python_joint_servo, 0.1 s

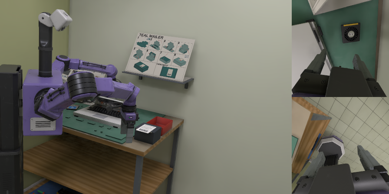R joints 152 55 33 124 -38 -88 74, 411 -248 957, 0 0 -100, 0 -100 0, 94. L joints 141 74 31 84 -54 -92 143, 501 550 908, 9 8 -99, 92 38 11, 76. Torso joints 682. Base. Camera 65 -1454 1486, 32 91 -26, 95 -30 10
right.servo_j([2.657, 0.960, 0.584, 2.165, -0.663, -1.536, 1.298])
right.gripper.move(0.094)
left.servo_j([2.456, 1.287, 0.537, 1.467, -0.936, -1.610, 2.500])
left.gripper.move(0.076)
torso.move(0.682)
base.move(0.000, 0.000, 0.000)

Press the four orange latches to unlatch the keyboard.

right.servo_j([2.656, 0.960, 0.584, 2.164, -0.662, -1.536, 1.297])
left.servo_j([2.235, 1.145, 0.540, 1.122, -0.712, -1.557, 2.437])
base.move(0.000, 0.000, -0.001)
